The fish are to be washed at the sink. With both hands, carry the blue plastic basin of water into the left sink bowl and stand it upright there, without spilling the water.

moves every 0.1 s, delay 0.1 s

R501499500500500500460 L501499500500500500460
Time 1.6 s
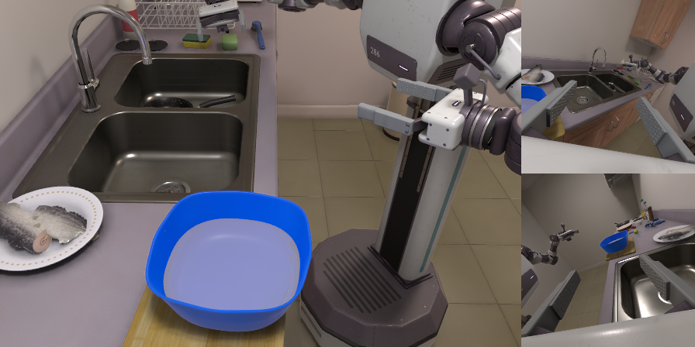C538 R476602533512507401402517489104e529606629 L551585414429508570570497572104e652615387

R501500497500501500460 L500500499500499499460
R501500492501502499460 L498502496500498498460
R500502481503505498460 L495505490501495497460
R499503469505508498460 L491508484502491494460
R499506456507510497460 L487510478502488492464
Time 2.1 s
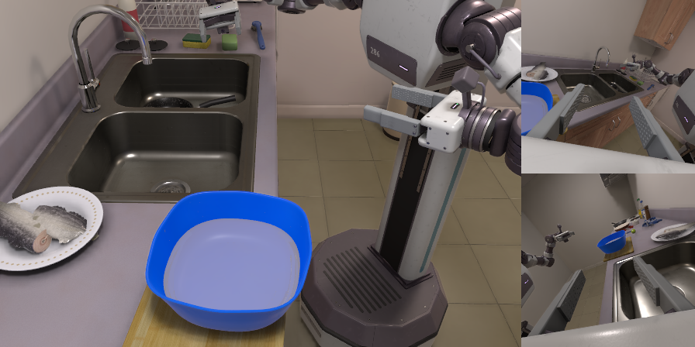C538 R476603526507510401402520495074e528608627 L549587410425511565565493576067e652614387

R499506448508512496466 L484512473503486490500
R499506443509514495500 L483513470503485489500
R498506443509515495500e468510473 L483514469503484488500
R498506443509515495500 L483513470503484488500
R498506443508515495500 L483513469503484488500
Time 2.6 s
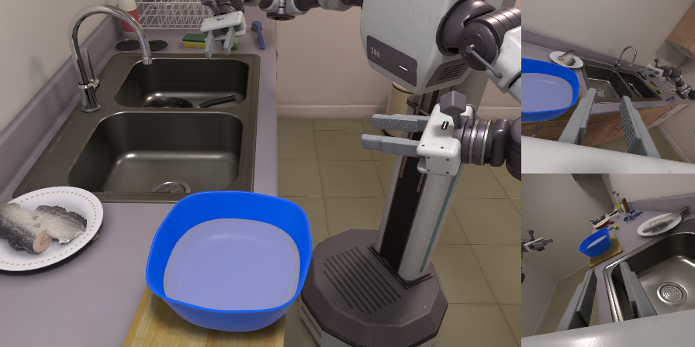C538 R474607499487525404406526520040e515612616 L540594396414524546542479588040e652608384

R499505443509515495500 L484512469502484489500
R500505443509515495500 L485512469502483489500
R500504444510515495500 L486512469503483488500
R500504444509515495500 L486512469503484488500
R500503445509514496500e460466416 L486512470503484489500
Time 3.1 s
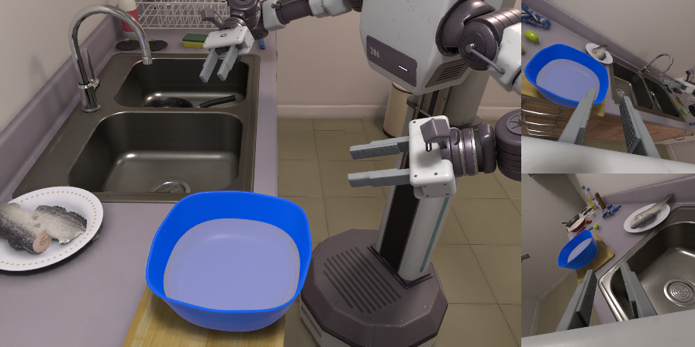C538 R473610470467541415417530547040e491612582 L532600380411540523511469594040e651596380

R501504445509514496500e466449420 L486512470503484489500
R500503447510514496500e474436421 L487511471503484489500
R501504447510515495500e484432418 L488511470502484488500
R501504447510515495500e498432418 L488512471502484488500e476425499
R501505448509515495500e510435420 L488512472502484489500e468439500
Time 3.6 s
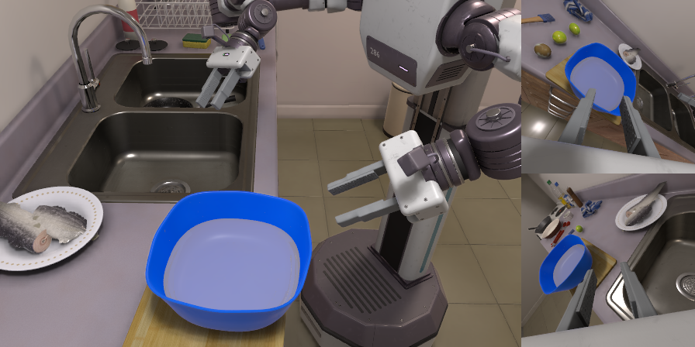C538 R473612440451557434435526571040e480584542 L524608363419558500476466591040e646564377

R500506447509515495500e521440421 L487513472503484489500e461452500
R500506447509515495500e532447423 L487513473503484489500
R501508447510514494500e542455424 L487515475503485488500
R501510448510514494500e553464423 L487517476503484488500
R500511453508514495500e558478428 L488517480502485489500
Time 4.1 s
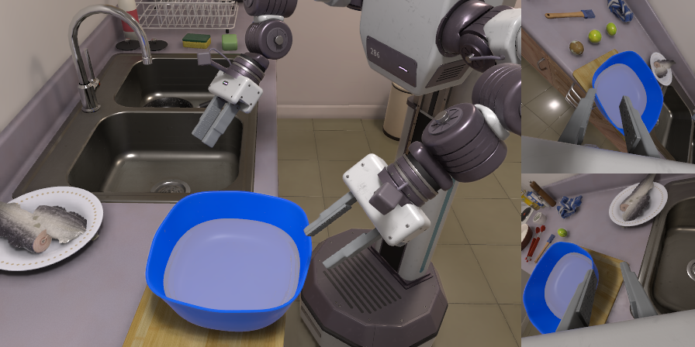C538 R473616416444570455454519587040e497559505 L518615350432572485449468580040e626545378

R499513459507512496500e559497435 L490518485502487491500
R499514471505509497500 L493515492501490493500
R499513483503506497500 L496511497501493495500
R500509494501503498500 L498505501
hold
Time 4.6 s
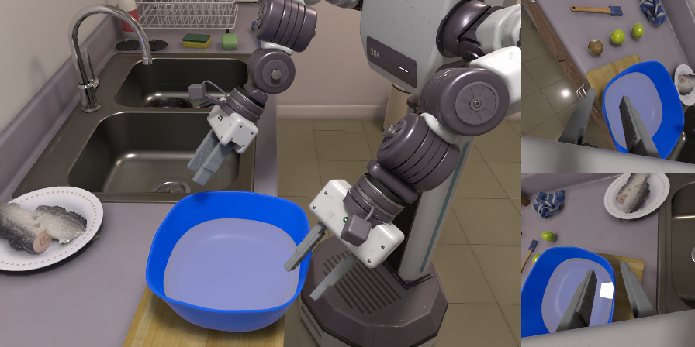C538 R471622402442575470468513594040e517560484 L514622345443579478434473570040e611541379

hold
hold
hold
hold
hold
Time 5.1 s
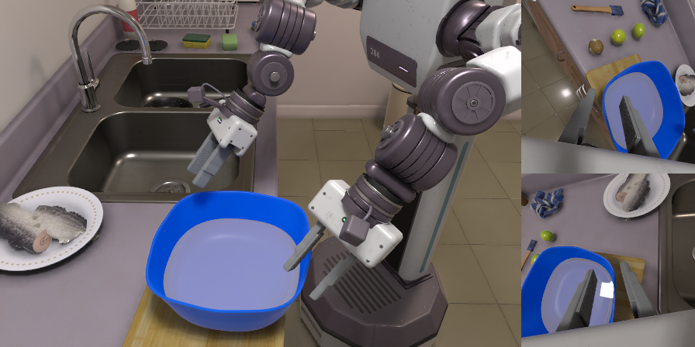C538 R471623402442575469468513594040e517560484 L515622346443579478434473570040e612541379

R501499504
L501498503
R501499504
L501498502500499500500
hold
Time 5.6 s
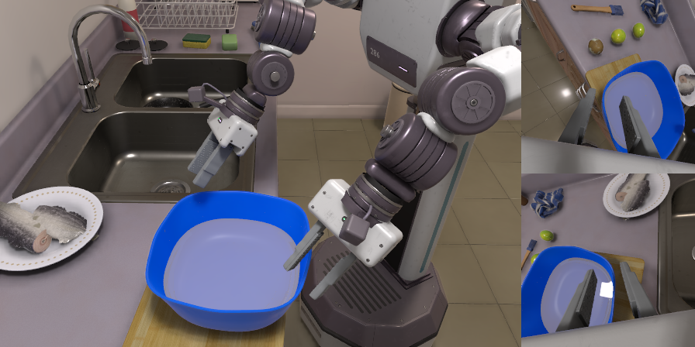C538 R471623403442575469468513594040e516560484 L515622346443579477434473570040e612541379

hold
hold
L503497500
L506495497499499500500
L512491492498498501500
L518487487497497502500
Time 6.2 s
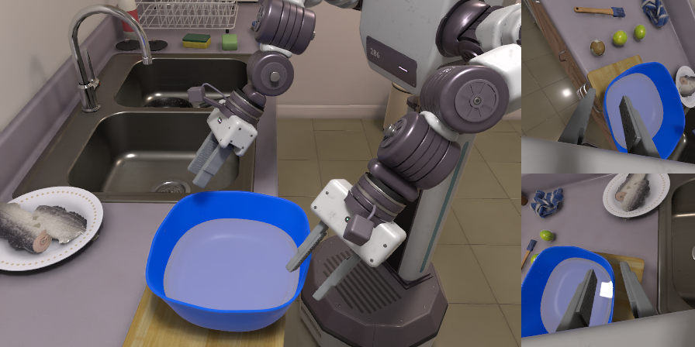C538 R471623403442576469468513594040e516560484 L517621344444579476433473569040e614541380

L524484482497496502500
L530483479497495502500
L534483479497494503500
L536485480497494504500
L538488482497494504500
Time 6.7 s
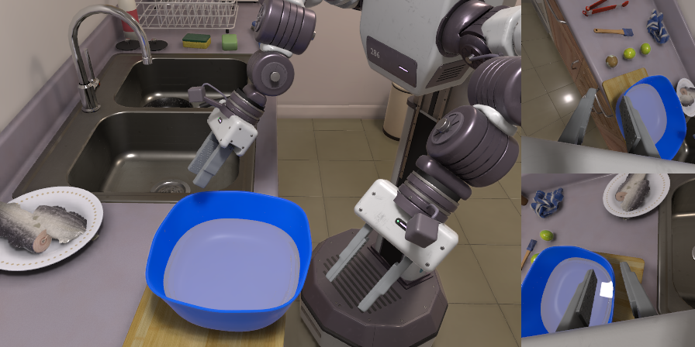C538 R471623403442575469468513594040e516560484 L531613334442575467429473564040e630543379

L537492485498495504500
L533497490499496504500
L528501496500497504500
L521505501500498504500
L513508507500500504500
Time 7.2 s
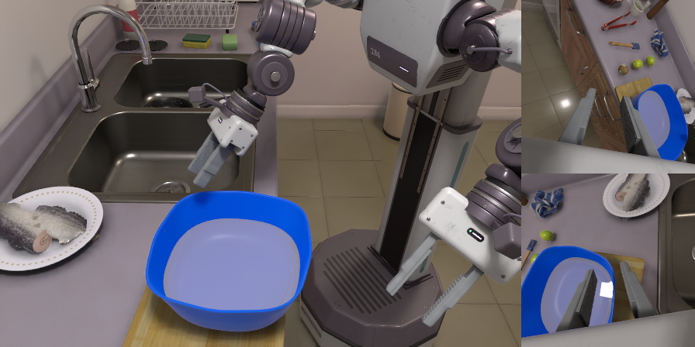C538 R471623403442575469468513594040e516560484 L546612329439570463427468560040e647557379

L504510512501502504500
L496509517501504504500e505537496
L489508520500506504500e500538495
L483506524499508504500
L479503525499508503500e491534494
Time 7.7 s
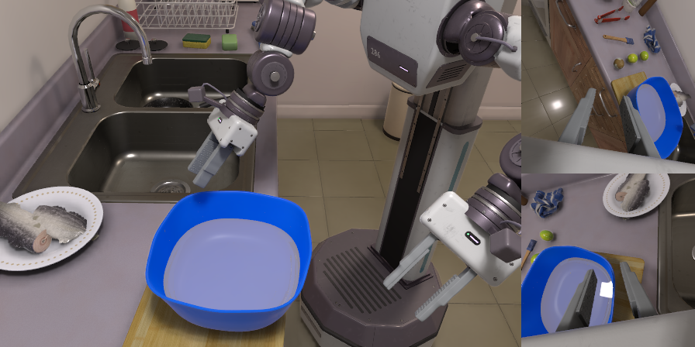C538 R471623403442576469468513594040e516560484 L543617336431565468434463566040e650573378

L477500526499508503500e486536493
L476497525498509503500e483534494
L477497523497508503500e483525495
L479494521497507502500e482518495
L483494518498506502500
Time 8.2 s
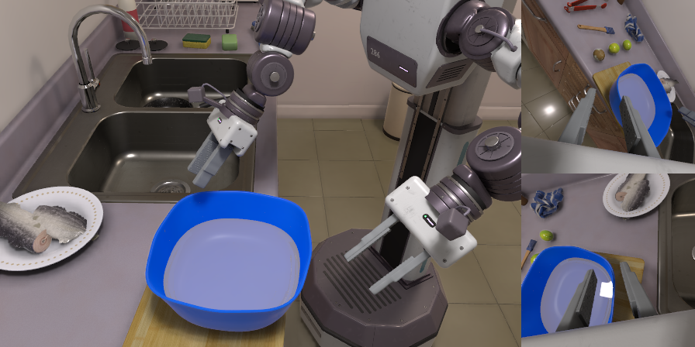C538 R471623403442575469468513594040e516560484 L531617347425561475445463575040e643586376

L488494513498505501500
L494497509499503501500
hold
hold
L501498501
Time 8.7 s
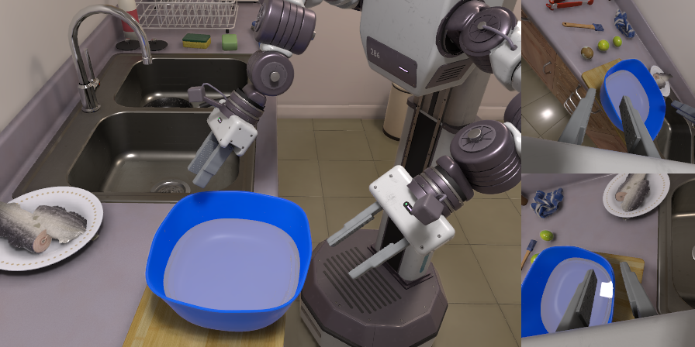C538 R471623403442575469468513594040e516560484 L528615350423560478449463578040e641588375

hold
hold
R500502501 L496501500500500499500
R500505500 L490504498501499498500
R499510499 L483509495502498495500
R498513499 L480512494503496491500e452515494
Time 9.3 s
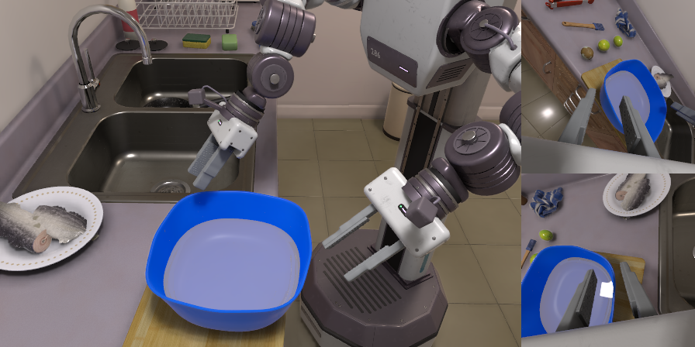C538 R471625402442576469468513594040e517562483 L523618348426564478446464576040e634592374

R497513499 L480514495503495489500e449504494
R498511499499500500500 L482514496503495488500e454497496
R499511499 L485516496503495488500e457492497
R499511498 L486517497503495489500e461491499
R498515497e504524493 L486524498503496491500e469494499
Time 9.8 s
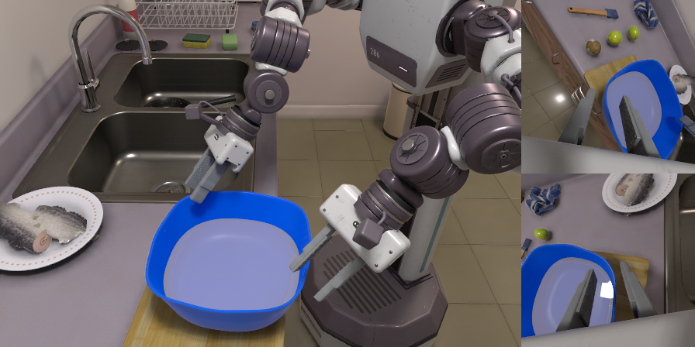C538 R470631400442575469468514594040e517567482 L515626346440577477435470570040e612591372

R496516497e502529495 L485528499502497494500e478498501
R495518499e501531497 L486531499e485505502
R495516499500500500496e503526497 L487528500500499499485
R497512500e503520498 L491522501
R499507501e503512498 L494514502
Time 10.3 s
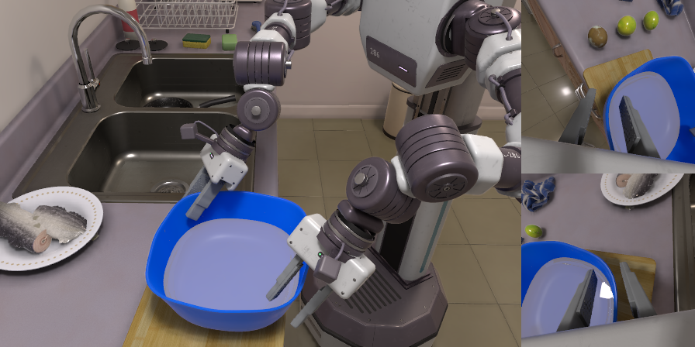C538 R467639398442576469468514594036e517579481 L508640345445581477432473568034e605593373

R501503502e502507497
R501500503
hold
R501498503499500500464 L500498501499500500475
hold
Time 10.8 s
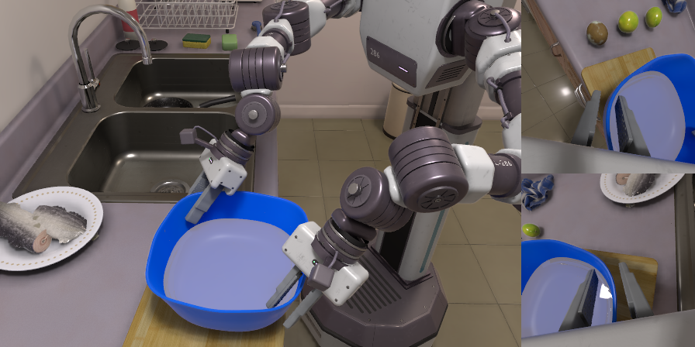C538 R467640398442575469468514594036e516580481 L507641345445580477432473568025e604594373

hold
L501499502
hold
hold
hold
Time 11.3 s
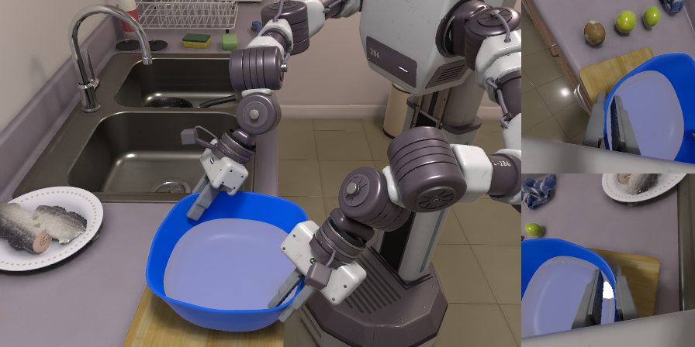C538 R468640397443575467467516593017e515580482 L506641345444580478433472569011e604594373

R498499505501502501500
hold
hold
R499499507
hold
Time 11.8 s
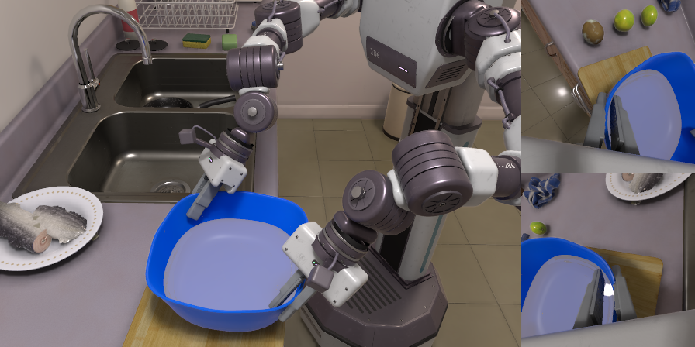C538 R468640396445575463464519591014e512581485 L507641346442579480435470569009e605594373

hold
R498495508 L504496499
R499491508 L504491499
R499483507 L504483499
R499476508 L504475499
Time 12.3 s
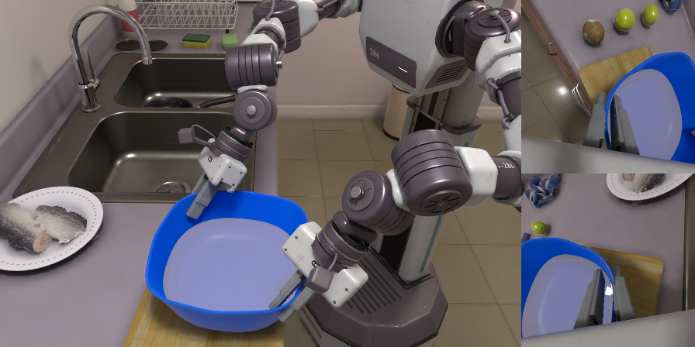C538 R468639396446575463464519591012e512580485 L507640345445581481433471568009e604593373

R498476509e522487484 L503473500
R499481510e521492485 L504476502e497489500
Re521495485 L504484501e499493499
Le499497500
R499496508 L503494499497499501500
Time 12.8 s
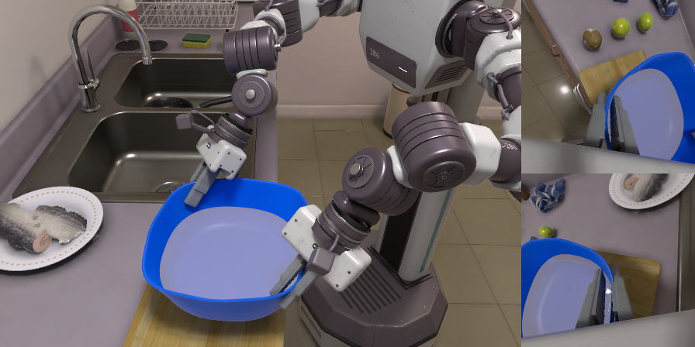C538 R467633396445575463464519592011e512577485 L507633345445581480432472568009e602589373

hold
hold
R498495511 L503492503e498499500
R495495514 L500492506e497497500
R490495519 L495492511e496495500
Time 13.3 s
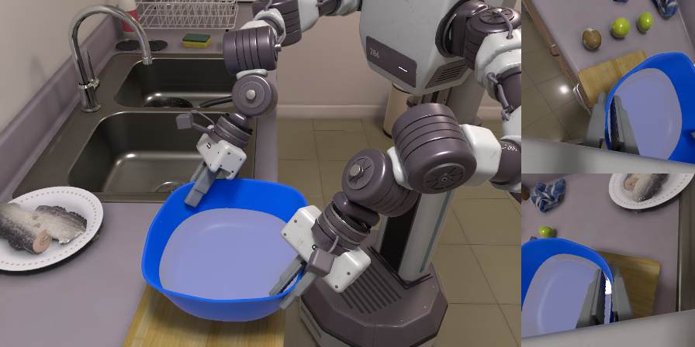C538 R467632398445575463464519592011e511577486 L506633347445581480433471568009e602589373

R487494524 L492492516e491495501
R483494531 L488491523e489491501
R478493536 L484490529e484490502
R473493542 L479489536e479488503
R470492547 L476489541e472485506
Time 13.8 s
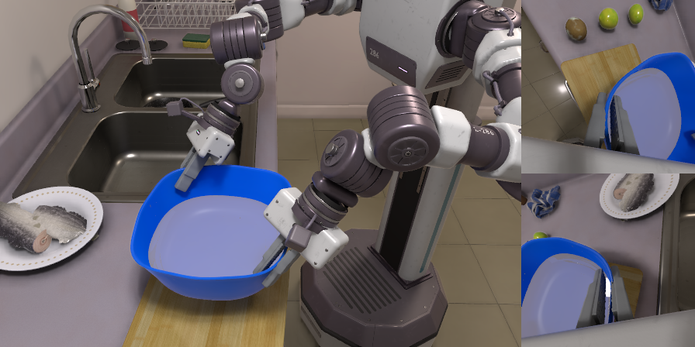C538 R459631409445575463464519591010e500579497 L498632357445581479432471568009e596585373

R469492550 L475489544
R469492551 L475488545e467480510
R469493551 L476489546e466475511
R469492551 L476488546e464473514
R469492551505504503500e486486527 L477489547497500501500e462477517
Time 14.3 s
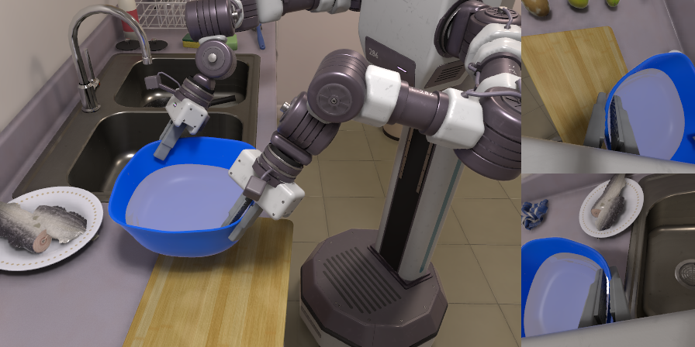C538 R446629430445575463464519591007e487580517 L485630379446581479431472567009e581575378

R469493551e489481529 L477489547e461478520
R469493551 L477490547497500501500e462479523
R470495551 L478491547497500501500e460479527
R470496551505504502500 L478492547e461483529
R470497551 L478493547497499501500e461483533
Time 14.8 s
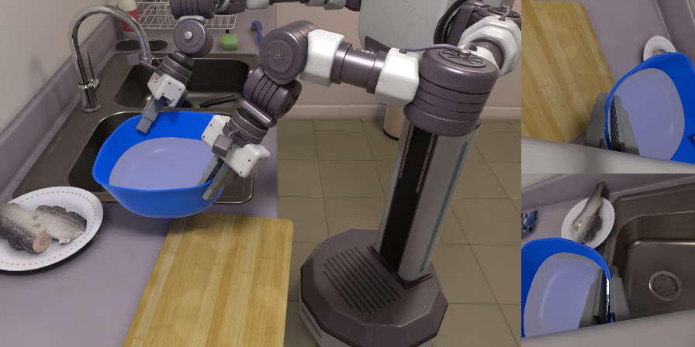C538 R433627452446575462463519591007e481577539 L472628401446581478431472566009e564566389

R471498552505504503500 L479495548e461485536
R472501551 L480497547e463490537
R472503551506504503500 L481500547497499501500e463496540
R473506550 L482504547e465501541
R474512549506503503500 L483509546497499501500
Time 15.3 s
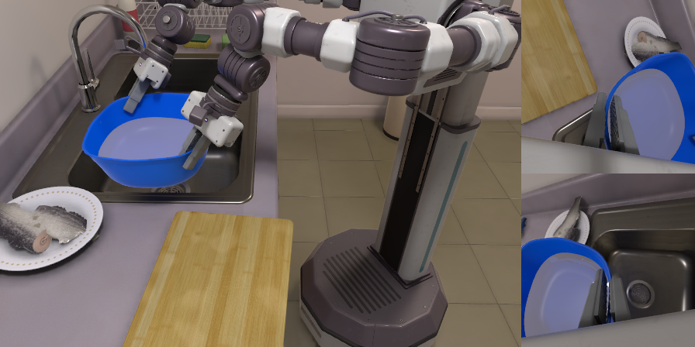C538 R420629475446575461462519590007e480579559 L460630424446581477429472565009e547562406

R476518547 L485514543497499501500
R479525543 L488522540497499501500
R483532538505504503500 L491529534
R487539531 L495537527497499501500
R490543524 L498541521
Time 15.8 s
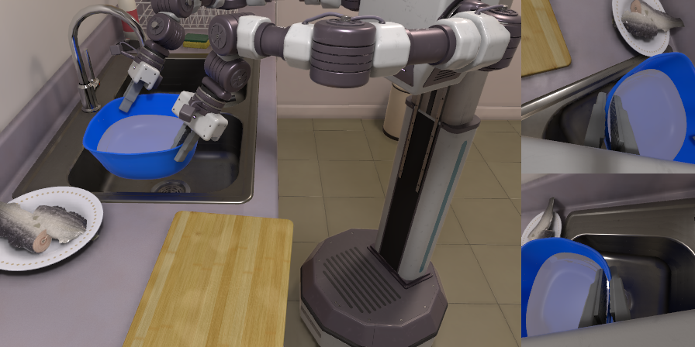C538 R411644492447575460460520589007e482587574 L453644443447581475428472564009e536571422

R493547518506504502500 L501544514
R495548513 L503545509
R497548510 L504545505
R498546508 L505543503
R498539506 L505537501
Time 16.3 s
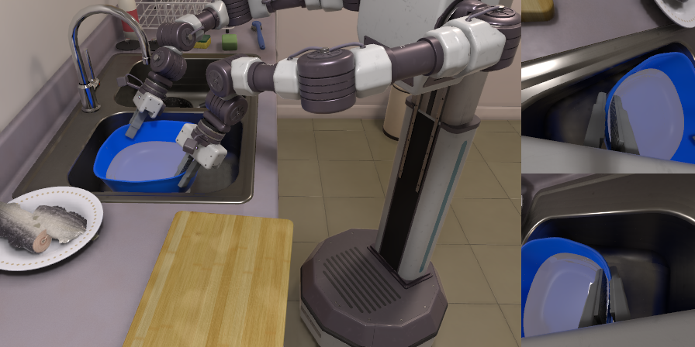C538 R410668497447575460459520589007e485599575 L452669448447581475428472563009e533587428

R499534505 L505532500
R498525505 L505523500
R498518505 L505516500
R497511504 L504509500
R498507504 L504505499
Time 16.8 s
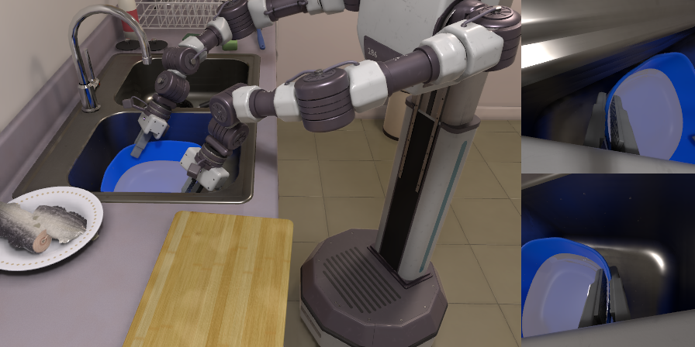C538 R410680497447574459459520589007e486606573 L452681448446580475428471563009e534595430

L505503500
hold
hold
R497505504507505500533 L503504499499500497523
hold
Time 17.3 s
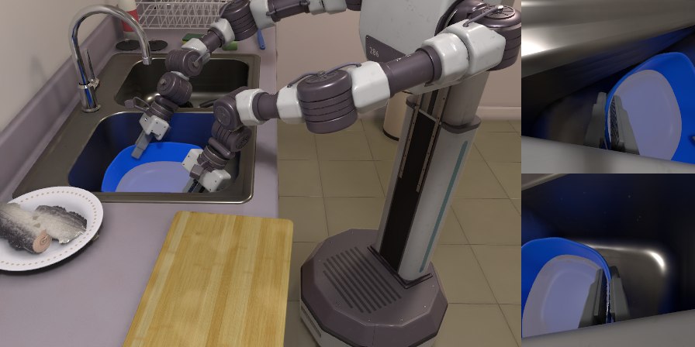C538 R410681497446573459460520589009e487607573 L452682448445579474429471564010e534596430

hold
hold
hold
hold
L503497500
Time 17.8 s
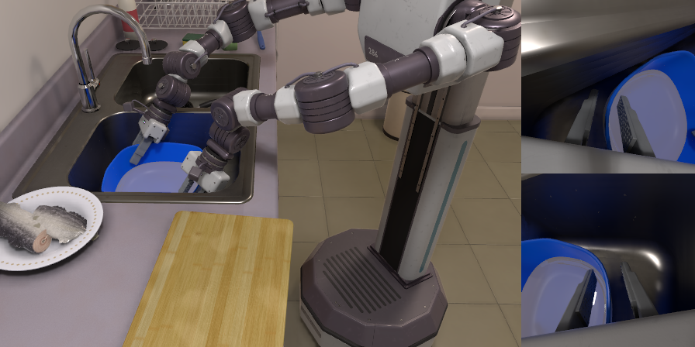C538 R409682498444575465463515592040e486607571 L452683448447580473428473564032e533597431

R501492501 L503492500
R500486501 L502486499
R501474500 L504475500
R505465500 L507465500
R508454499 L510455501
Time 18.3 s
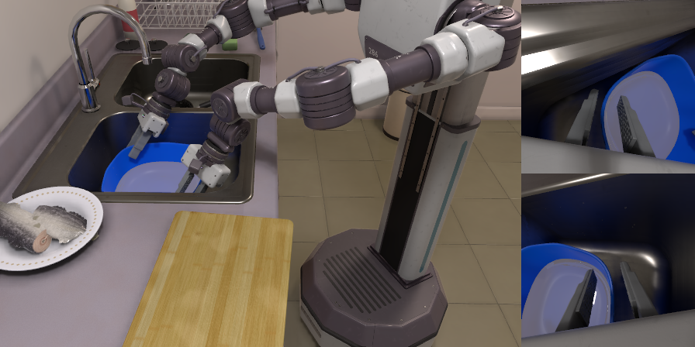C538 R409674498444575465463515592040e485602573 L453675448447580474428473564032e533592429

R511449499 L513450500
R514446498 L515447500
R517448498 L517449501500500500500e501466492
R520455500 L519454501e504462494
R520462502 L520462502e504459497
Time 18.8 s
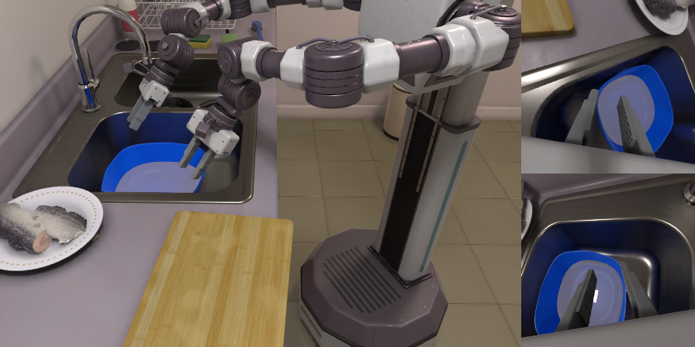C538 R416650498444575465463515592040e484591578 L460651448446580474428473564032e535576423

R517474504 L517474501e503467500
R512484503 L513484500e502480501
R506492501 Le501491501
R503497499 L503497499
hold
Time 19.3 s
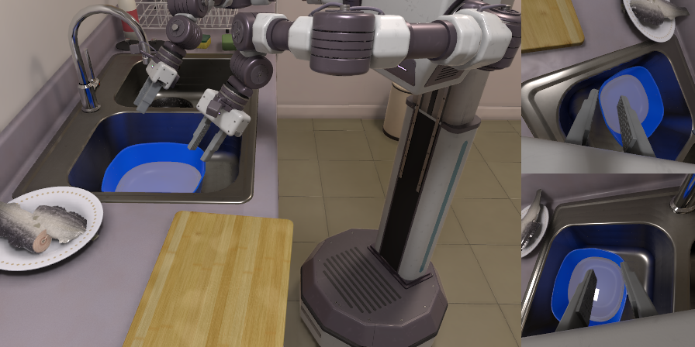C538 R420643500444575466463515592040e484588581 L465644449446580473428473564032e536565423

L502499500
hold
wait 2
R502498498 L502500499
R502498497
L503499499
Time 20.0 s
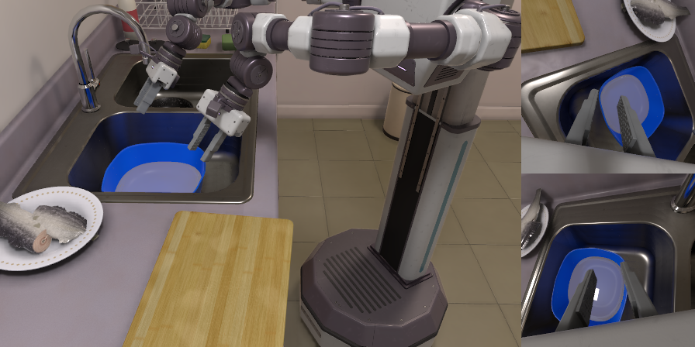C538 R421643499444575466463515592040e484588580 L465644449446580473428473564032e536565423

R502498499
hold
hold
hold
hold
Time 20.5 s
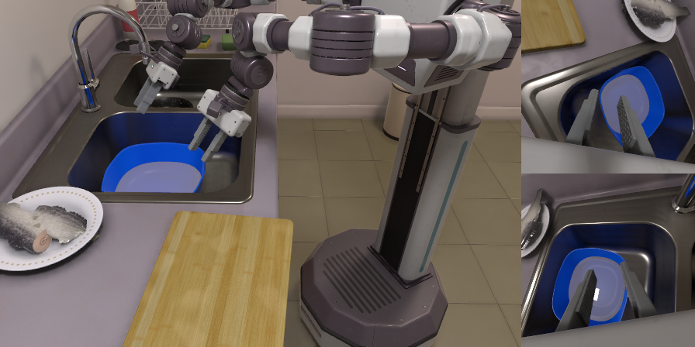C538 R421642499444575466463515592040e484587580 L465644449446580473428473564032e536565422

hold
hold
hold
hold
hold
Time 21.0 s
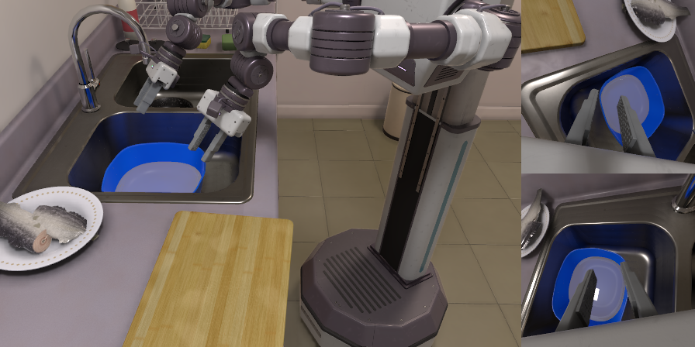C538 R421642499444575466463515592040e484587580 L465644448446580473428473564032e536565422

done
